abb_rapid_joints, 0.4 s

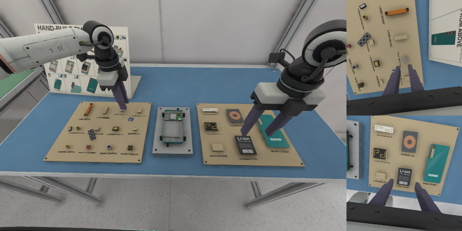R joints 119 56 -117 117 -76 80 -124, 400 -248 99, 0 1 -100, 1 -100 -1, 66. L joints 92 35 -95 77 -87 87 -48, 550 219 53, 0 0 -100, 100 0 0, 24. Torso joints 381. Base. Head 2 50. Camera 147 3 459, 65 2 -76, 3 -100 0
T_ROB_R: MoveAbsJ [119.1,55.5,-117.2,117.1,-76.5,80.3,-124.2], vmax, fine, tool0;
T_ROB_R: g_MoveTo 66.2;
T_ROB_L: MoveAbsJ [92.2,35.4,-94.8,77.4,-87.2,86.9,-48.0], vmax, fine, tool0;
T_ROB_L: g_MoveTo 24.0;
Set_torso [381.4];
Set_base [0.0,0.0,0.0];
Set_head [2.0,49.6];

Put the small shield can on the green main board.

T_ROB_L: MoveAbsJ [91.0,37.0,-95.3,76.0,-88.2,85.8,-50.9], vmax, fine, tool0;
